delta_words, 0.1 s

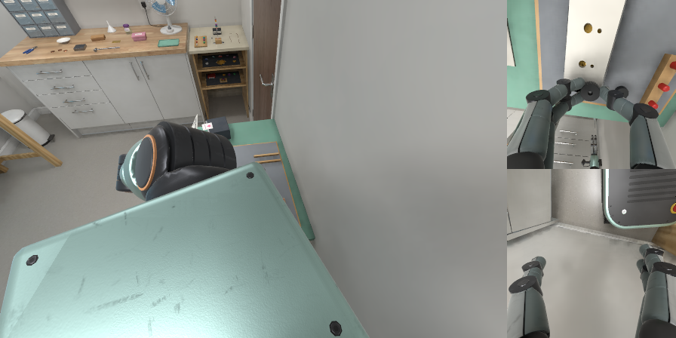R 234 1055 -258, 4 100 -2, -41 4 91, 126, tips 0 -75 146, 12 74 147, -12 74 147. L 8 746 327, 0 100 0, 96 0 28, 18, tips 0 18 145, 12 -17 146, -12 -17 146. Base. Head 65 54. Camera 1682, 0 81 59, 100 0 0

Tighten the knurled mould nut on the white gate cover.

R right 0 L right 0 ccw 1 close 15t500494498i500504498m500504498 B500500500
